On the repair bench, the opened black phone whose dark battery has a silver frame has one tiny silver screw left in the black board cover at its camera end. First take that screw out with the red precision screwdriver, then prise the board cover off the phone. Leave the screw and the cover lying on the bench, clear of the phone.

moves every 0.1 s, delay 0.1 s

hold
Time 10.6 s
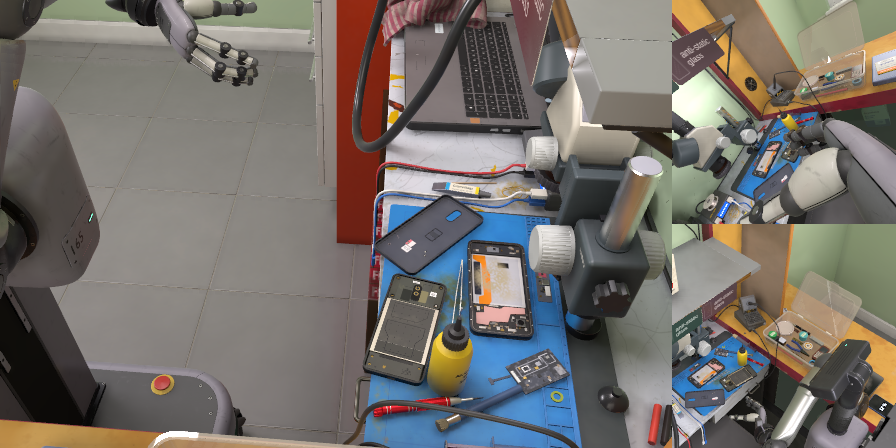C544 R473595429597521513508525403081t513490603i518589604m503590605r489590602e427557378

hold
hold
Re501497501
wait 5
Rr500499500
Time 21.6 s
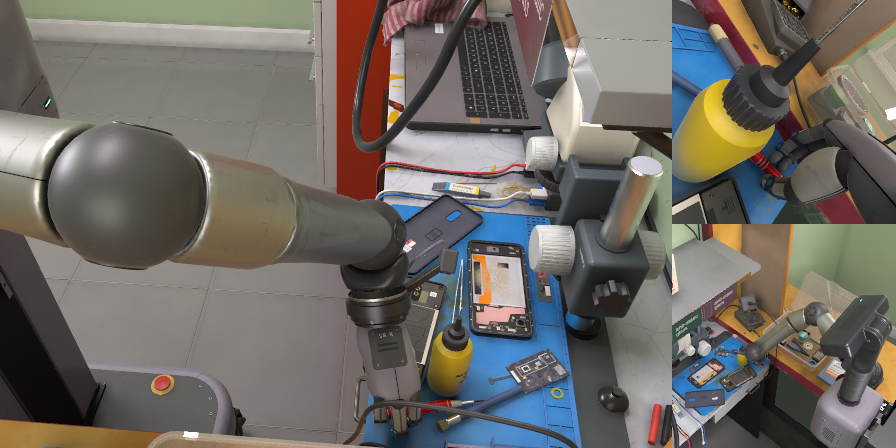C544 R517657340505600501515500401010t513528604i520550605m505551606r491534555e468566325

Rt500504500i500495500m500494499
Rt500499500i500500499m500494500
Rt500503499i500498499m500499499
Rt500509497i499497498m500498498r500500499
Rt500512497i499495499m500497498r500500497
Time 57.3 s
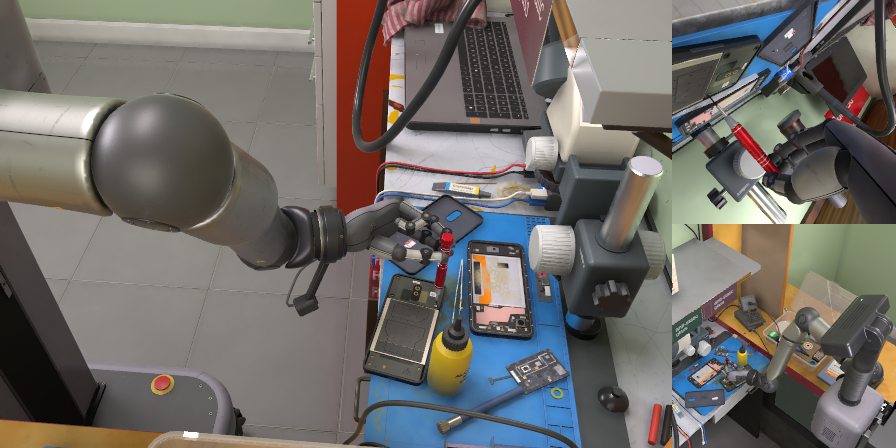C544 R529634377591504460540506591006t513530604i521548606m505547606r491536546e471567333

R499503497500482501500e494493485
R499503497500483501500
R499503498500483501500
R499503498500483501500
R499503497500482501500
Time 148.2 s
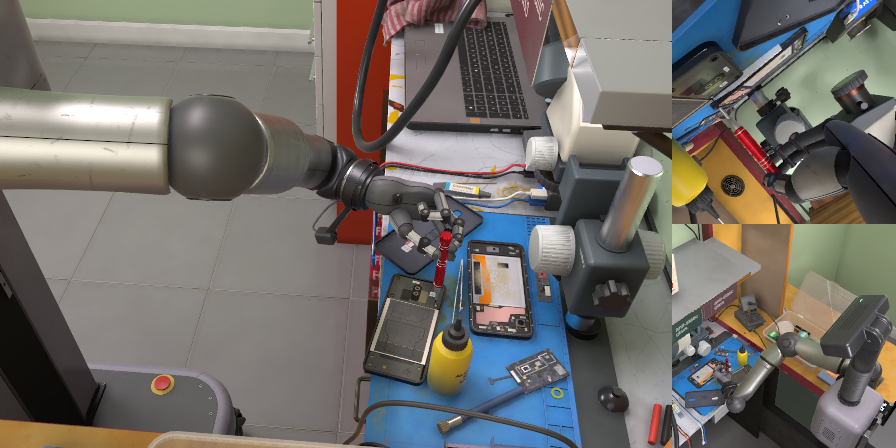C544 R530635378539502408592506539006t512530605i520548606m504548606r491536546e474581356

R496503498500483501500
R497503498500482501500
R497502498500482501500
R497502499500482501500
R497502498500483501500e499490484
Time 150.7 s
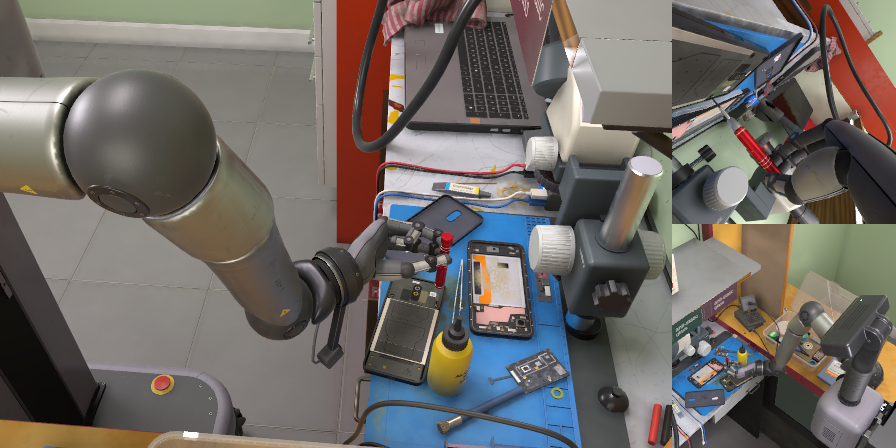C544 R529635377600501503497506600005t512530604i520548606m504548606r491536546e469561331

R499503498500483501500
R500503498500482501500
R500503498499482501500
R500503498499482501500
R500503498499482501500
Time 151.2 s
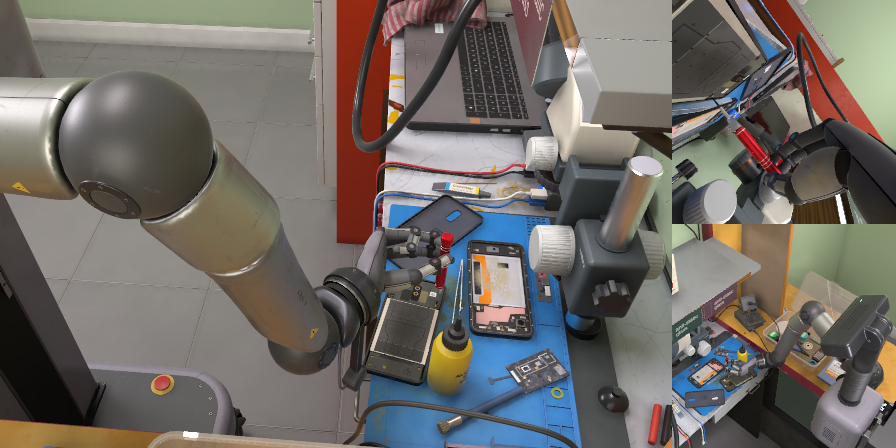C544 R529635376596501526474506596005t512530604i520548606m504548606r491536546e469561331

R500503498499483501500
R500503498500485500500
R500503498500488500500
R500503499500492500500
Rt506516494m500492496
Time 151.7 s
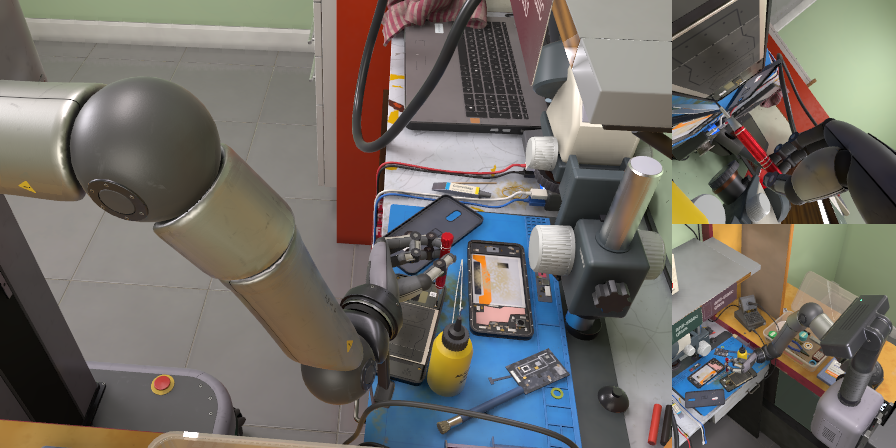C544 R529635376589501546454506589005t512530604i520548606m504548606r491536546e470563332

R499502501499498501500
hold
hold
hold
R499501501
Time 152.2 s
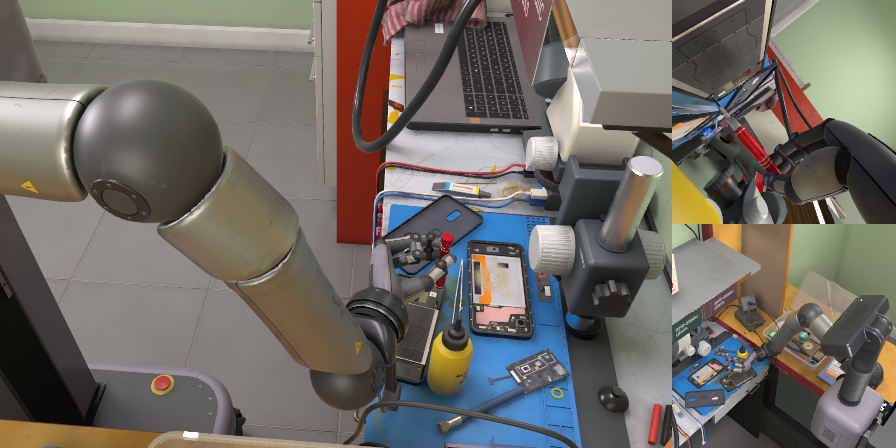C544 R529635376588501548452507588005t513530604i520548606m505548606r491536546e470563332

R499500501
R500498501
R500497501
R499496501
R499496501500501500500
R499496502500506500500e498496495
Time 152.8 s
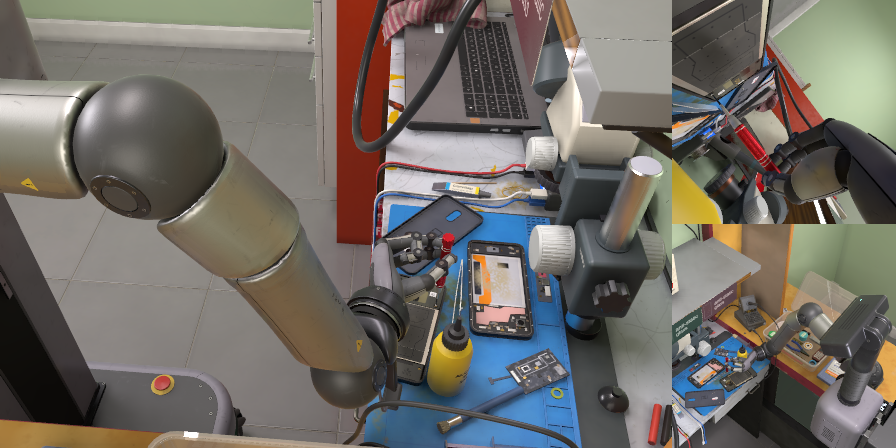C544 R529634376588502548452507588005t515530604i520549606m505547605r491536546e470562332

R499497503500512500500t501516494e496493492
R498498504500517500500
R498499504500521500500
R497499505500525500500
R498499505500530500500
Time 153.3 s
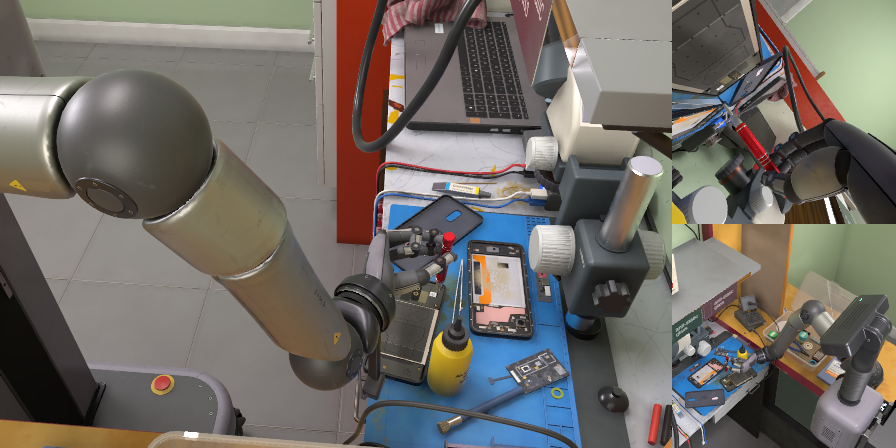C544 R529633376595502530470506595005t514530604i520549606m505547605r491536546e469560330

R498499506500535500500
R498500507500539500500
R499500508500543501500
R500501508499547501500
R501501507499550501500
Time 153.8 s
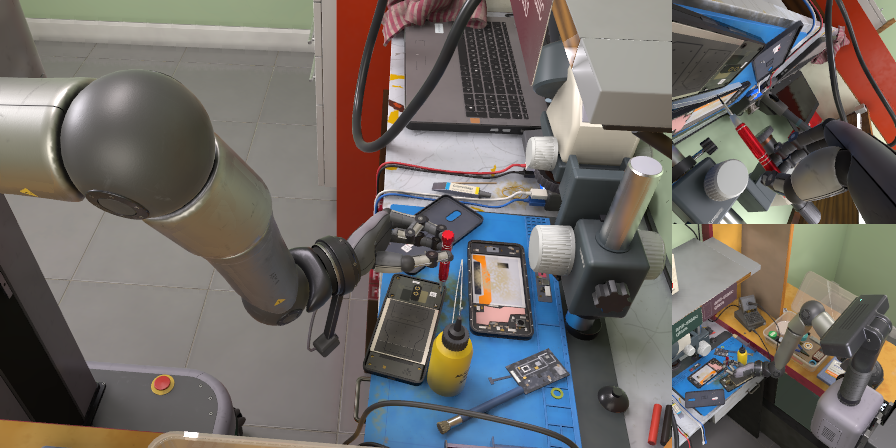C544 R530633377598501479521505598005t514530604i520549606m505547605r491536546e470563334

R501501507499552501500e512533539
R502501506500553501500t500516494m500494497e510538540
R503501506500552501500
R503501505500549501500
R503501505500546501500
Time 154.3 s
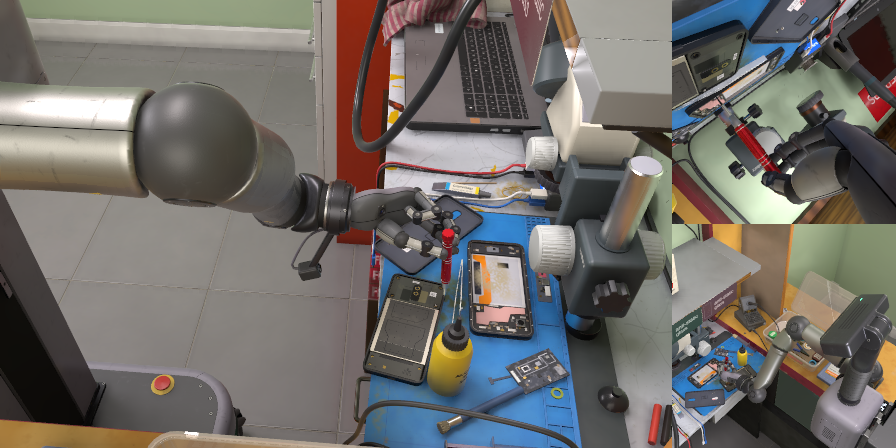C544 R530633378560502420580505560006t513530604i520549606m505547606r491536546e474576350

R503500504500542501500
R503500503501537501500
R502500502501532500500
R502499501500528500500
R502499500500524500500
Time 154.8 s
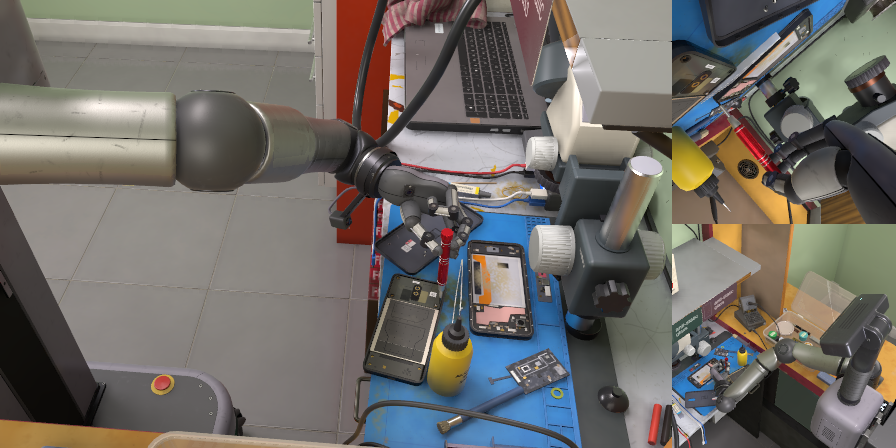C544 R530634378510503400599506510006t513530604i520549606m505547606r491536546e471588368

R502498500500520500500
R501499499500513500500
R500500499
R500500499
hold
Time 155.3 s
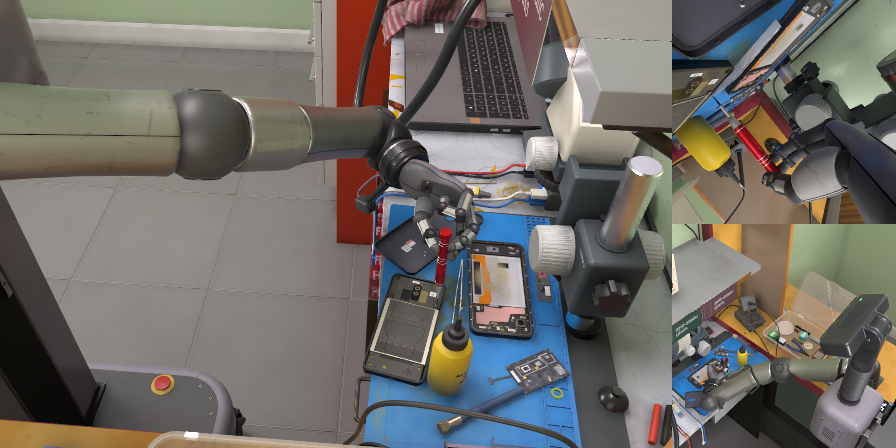C544 R530634378488502401599507488006t513530604i520549606m505547606r491536546e466594378

hold
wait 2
R500499500501500500500
R500499500501500501500
R500500501
hold
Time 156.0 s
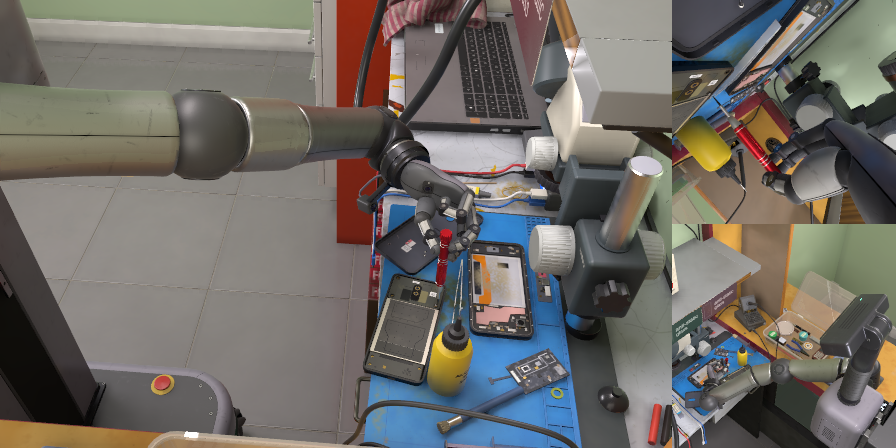C544 R530634378488503401599508488006t513530604i520549606m505547606r491536546e466594378

R499501501
R499501500
R499501500
hold
hold
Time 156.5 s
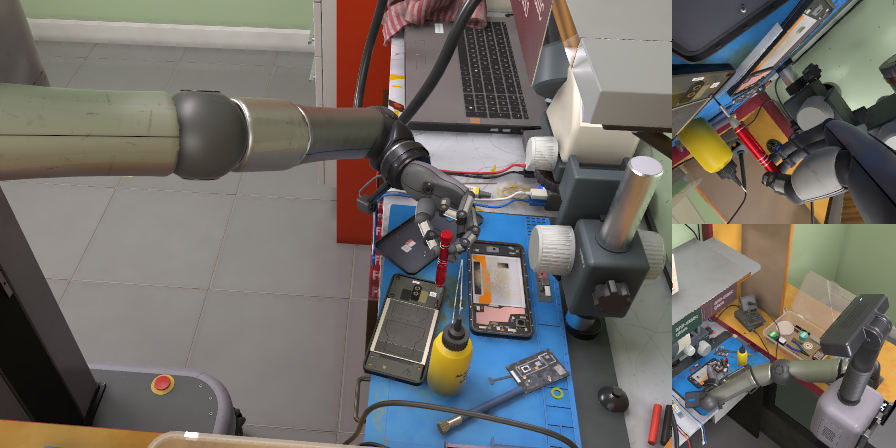C544 R530634378488503401599508488006t513530604i520549606m505547606r491536546e466594378

R500497500
R500495500
R499496500
hold
hold
hold
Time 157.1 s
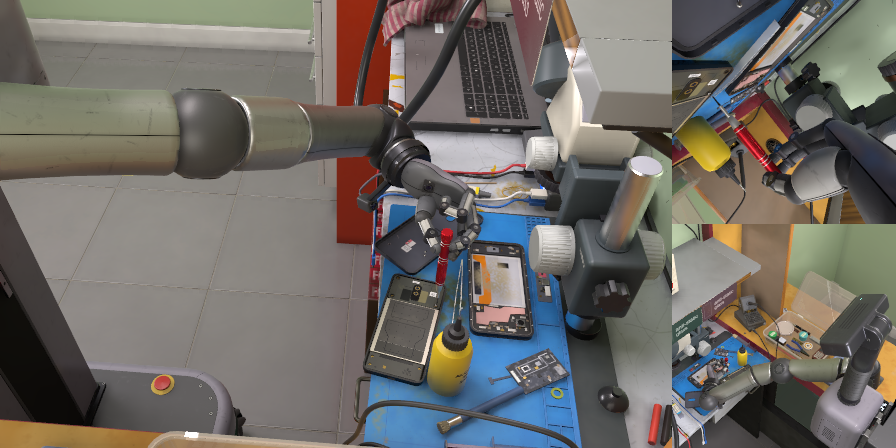C544 R530634378488503401599508488006t513530604i520549606m505547606r491536546e466594378

R499500500
hold
hold
R499500500
R499501500
R499502500
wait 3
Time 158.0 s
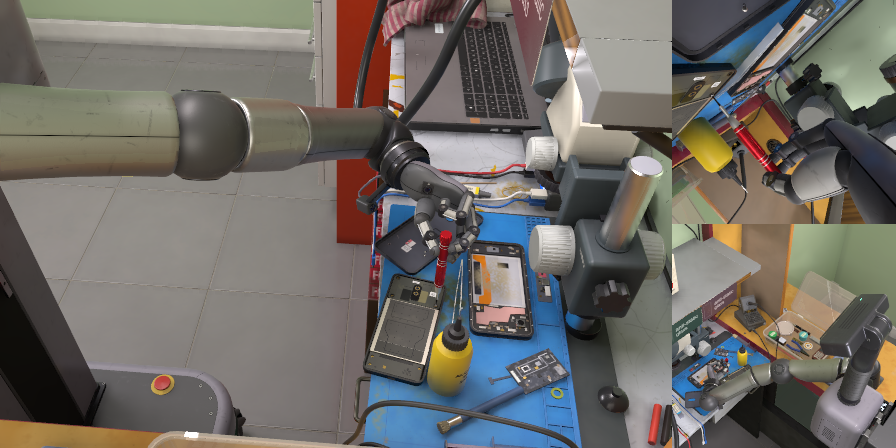C544 R530634378488503401599508488006t513530604i520549606m505547606r491536546e466594378

R499501500
R499503500
R499503500500498500500
R499503500500495500500
R498502500500491500500
R498502500500488500500
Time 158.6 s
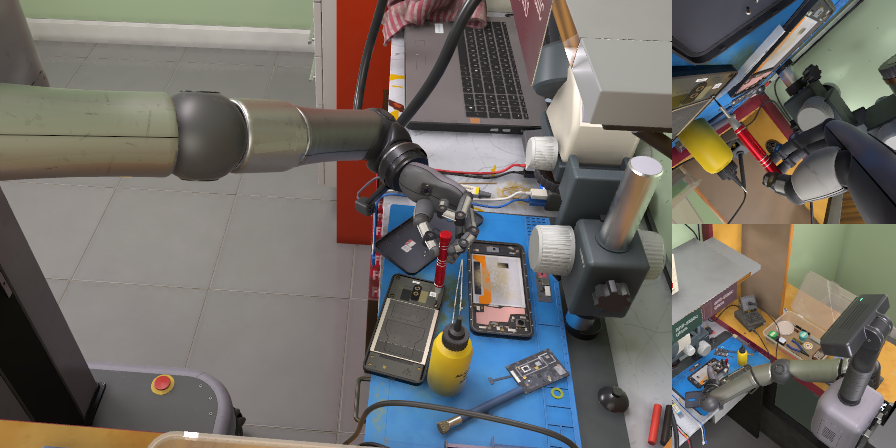C544 R530635378491503400599508491006t512530604i520549606m505547606r491536546e467593376

R497502500500485501500e513487471
R496502500500484501500
R496502499501483501500
R496502499501483501500
R496502499501483501500
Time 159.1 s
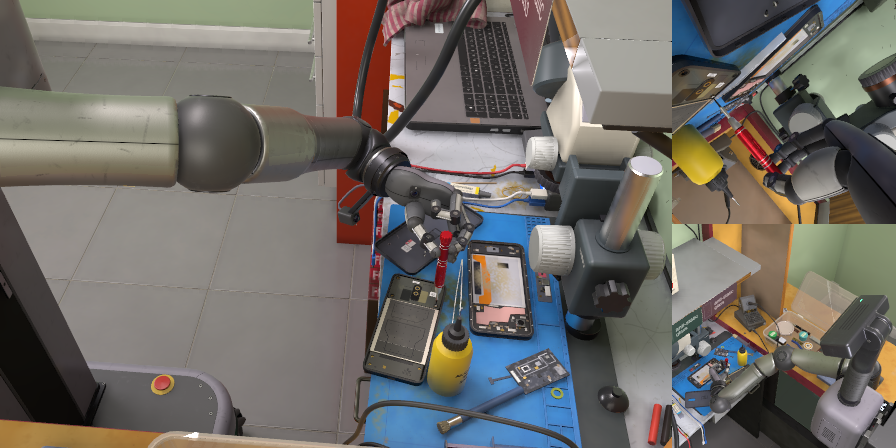C544 R530635378511502401599508511006t512530604i520549606m505548606r491536546e472587365

R496502500500483500500
R496502499500483500500
R496502499500482501500
R497502499500483501500
R497502499500483501500
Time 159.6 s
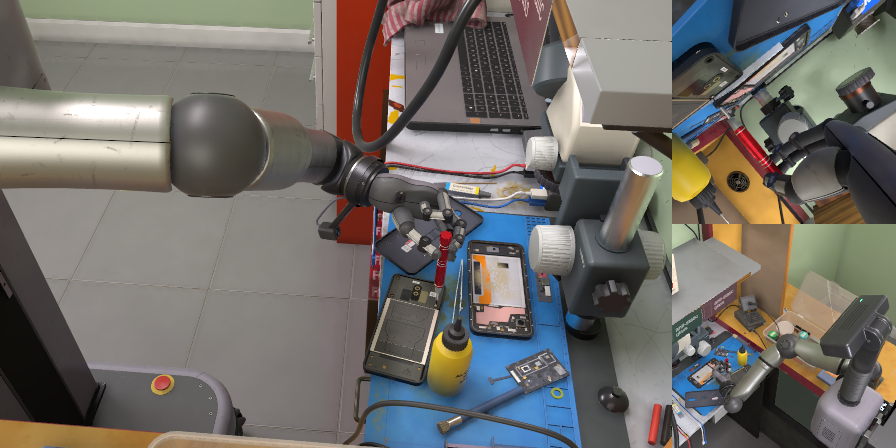C544 R530635378535502406593508535006t512530604i520549606m505548606r491536546e474581357

R497502499500483500500
R496502498500482501500e501490481
R496502498500482501500
R497502498500483501500
R497502498500483501500
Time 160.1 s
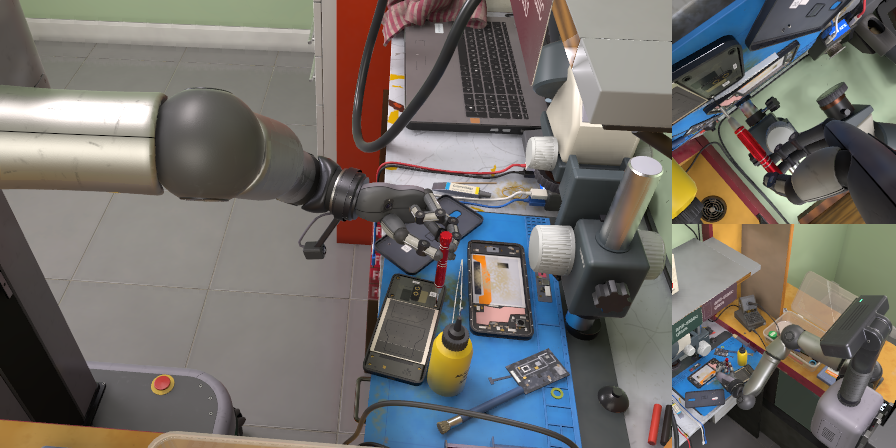C544 R529635378556502417582508556006t512530604i520549606m505548606r491536546e474576350

R497502498500483501500
R497502498500482501500
R497502498500482501500
R497502498500483500500
R497503498500483500500
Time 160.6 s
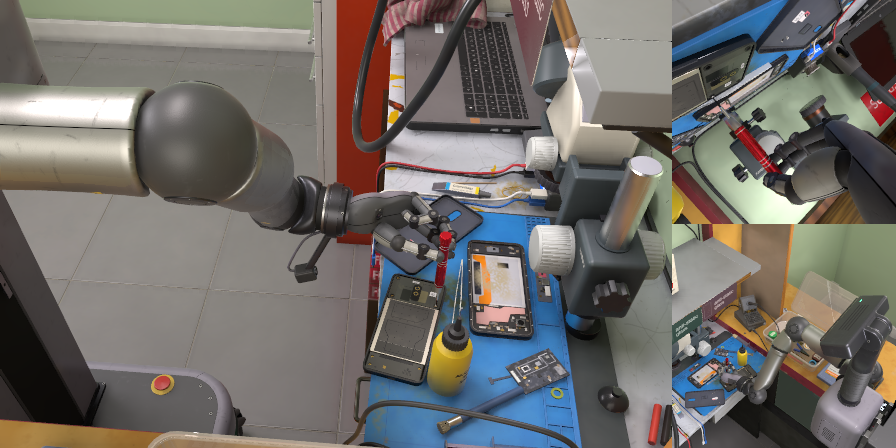C544 R529635377574502433567508574006t512530604i520549606m505548606r491536546e473571344

R497502498500483501500
R498502497500482501500e496491483
R498502497500482501500
R498503497500483501500t504515495m500492497
R498502497500483501500
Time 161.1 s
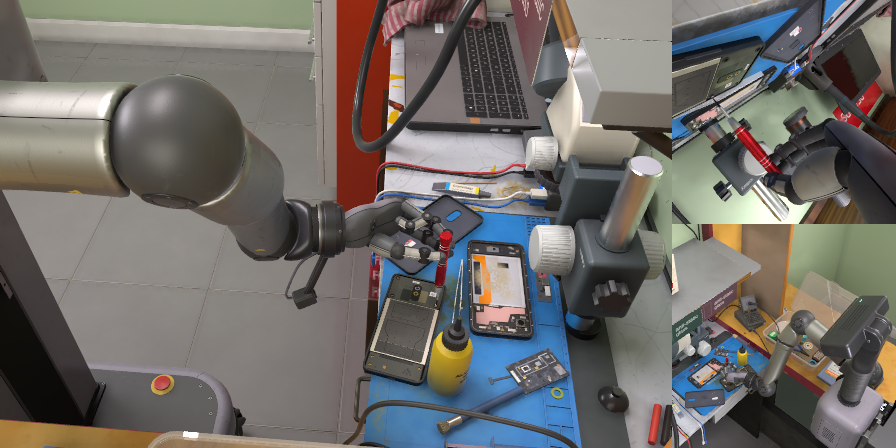C544 R529635377588502452547507588006t512530604i520549606m505548606r491536546e472566338

R498502498500483501500
R498503498499482501500
R498503497499482501500
R499503497499482501500
R499502497500483501500
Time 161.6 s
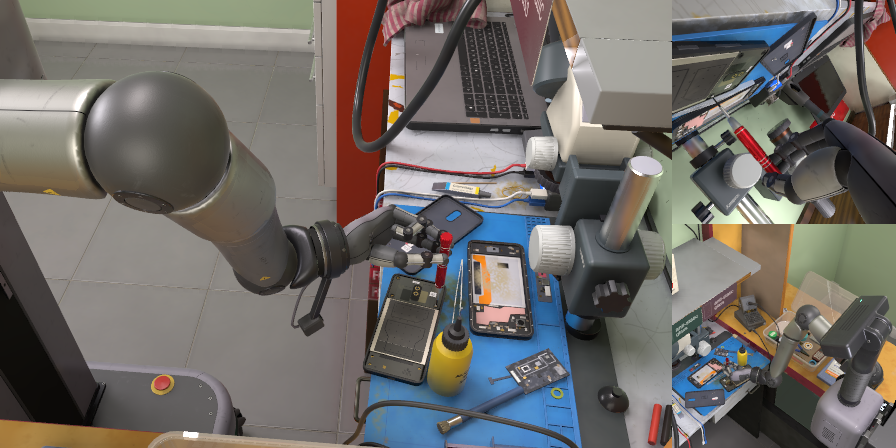C544 R529635377597502474525508596006t512529604i520548606m506547606r491536546e470563334

R499502497500483500500
R499502497500483500500
R499502497500482501500
R500502497499482501500
R500502497499482501500t504517494m499492496
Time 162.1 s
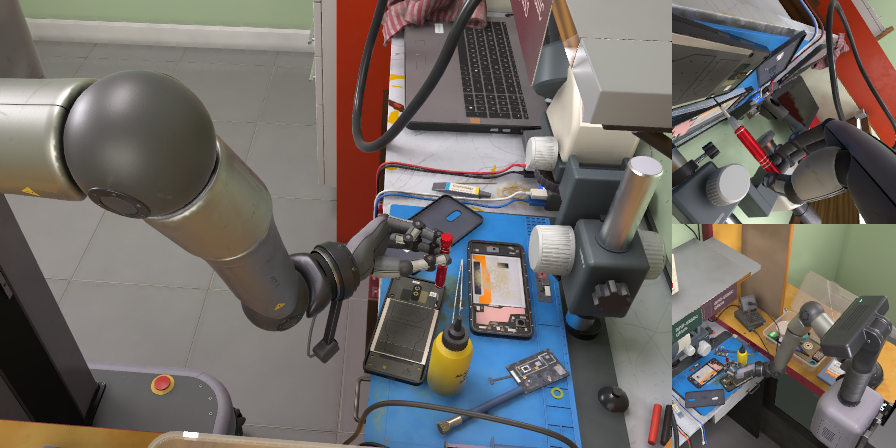C544 R529635377600501498502508600006t512529604i520548606m506547606r491536546e469561331

R500503497499483501500
R499503497500483501500
R499503497500483501500
R500503497500482501500
R500503498499482501500
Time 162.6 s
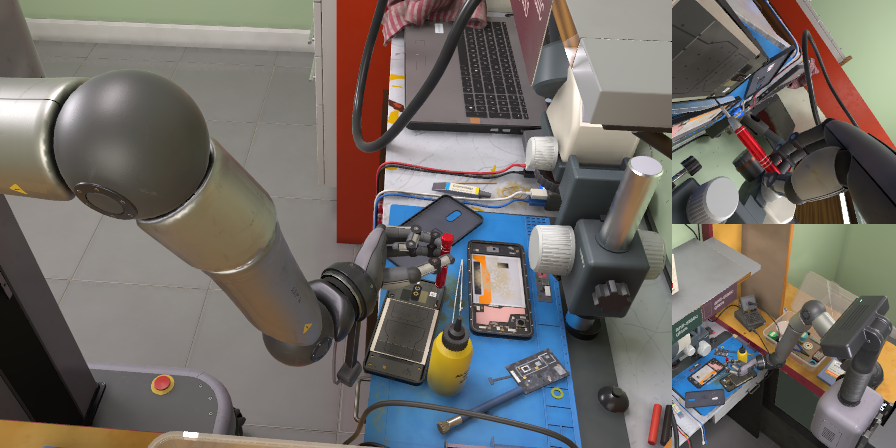C544 R529635376598501522478508597006t513529604i520548606m505547606r491536546e469561330

R500503498499482501500
R500502498499483501500
R500502498499485500500
R500502499500488500500e502508500
R500503499
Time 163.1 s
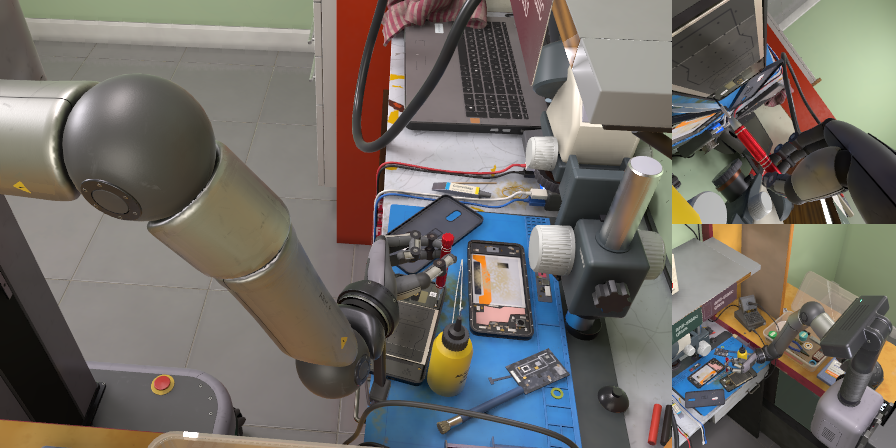C544 R529635376590501544456508590006t513529604i520548606m505547606r491536546e470562331

R500503499500496501500
hold
hold
R499502501
hold
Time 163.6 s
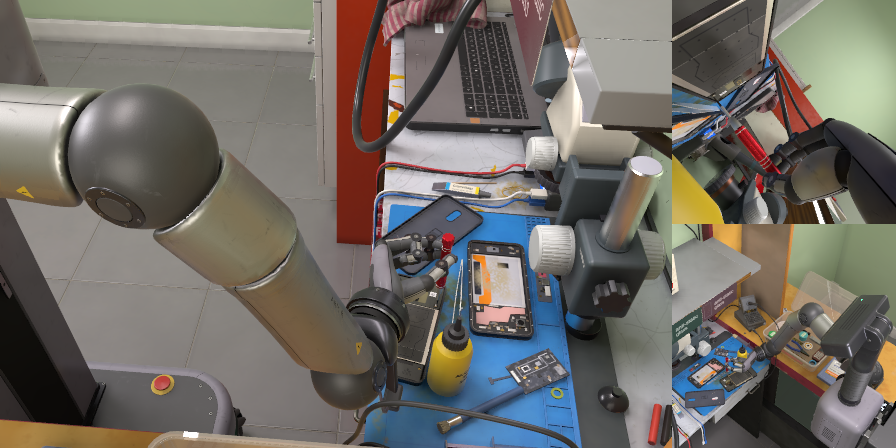C544 R529635376588501548452508587006t512529604i520548606m505547606r491536546e470563331

hold
R499501500
R499499500
R500498500
R500497501
R500496501
R499495501500501500500
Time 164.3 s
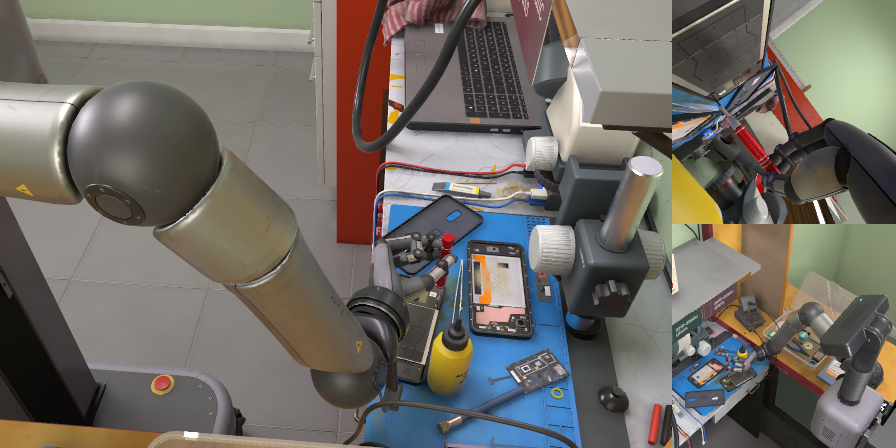C544 R529634376588502548452508587006t514529605i520548606m505547606r491536546e469562331

R499496502500506500500
R499497503500512500500
R498498504500517499500
R498499505500521499500
R497499505500526500500
